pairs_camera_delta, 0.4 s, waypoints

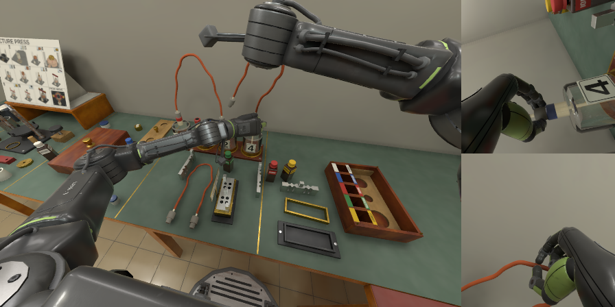R 87 -267 414, 16 2 99, 17 -99 -1, 0, tips 18 37 107, 19 54 108, 7 45 63, -10 43 56, -22 42 51. L 92 -115 609, 29 -38 88, -95 -3 30, 16, tips 11 -32 123, 23 -62 126, 7 -64 126, -10 -43 56, -22 -42 51. Base. Head 13 45. Camera 510, 0 -71 -71

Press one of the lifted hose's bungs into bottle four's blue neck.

R: position x=-1 y=-1 z=+2 rotation rx=-0.1 ry=+0.1 rz=-0.1 thumb thumb_x=+1 thumb_y=+8 thumb_z=-4 index index_x=+1 index_y=-6 index_z=-3 middle middle_x=+0 middle_y=+0 middle_z=+0 ring ring_x=+0 ring_y=+0 ring_z=+0 little little_x=+1 little_y=+0 little_z=+1 | L: position x=-1 y=-2 z=+3 rotation rx=-1.2 ry=-1.5 rz=+0.1 grip=-15 thumb thumb_x=+6 thumb_y=-23 thumb_z=-8 index index_x=-2 index_y=+15 index_z=-5 middle middle_x=-1 middle_y=+17 middle_z=-7 ring ring_x=+0 ring_y=+0 ring_z=+0 little little_x=+1 little_y=+1 little_z=+0 | base forward=+0 left=+0 turn_left=+0.0 | head pan=-0.2 tilt=+0.0
